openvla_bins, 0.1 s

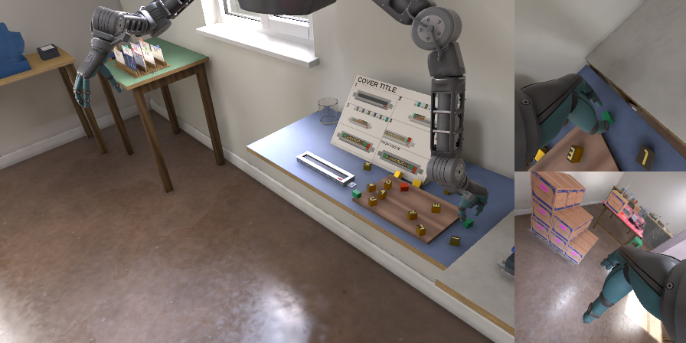R -477 -232 1276, 13 82 56, -68 49 -54, 96, tips 15 -12 123, 21 106 124, 4 106 125, -13 107 122. L 617 126 1202, 14 82 56, -90 34 -26, 20, tips 15 -22 124, 16 -71 125, 6 -44 74, -10 -40 66. Base. Camera 891, -14 -82 -56

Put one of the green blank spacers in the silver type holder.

128 128 128 128 128 128 255 128 128 128 128 128 128 128 128 128 128 128 128 128 130 129 128 128 128 53 128 128 128 128 128 128 128 128 128 128 128 128 128 128 128
